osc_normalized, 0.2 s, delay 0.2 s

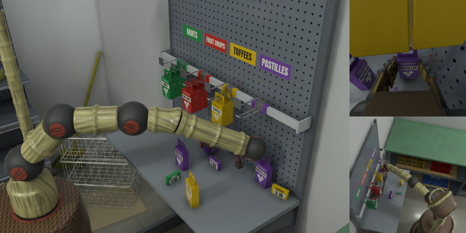R 692 253 88, -44 81 -39, 88 48 2, 57. Base. Camera 604 -994 924, -4 86 -51, 100 3 -4

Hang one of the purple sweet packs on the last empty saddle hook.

[-0.103, -0.179, 0.097, 0.128, 0.027, -0.098, 0.17, 0.000, 0.000, 0.000]
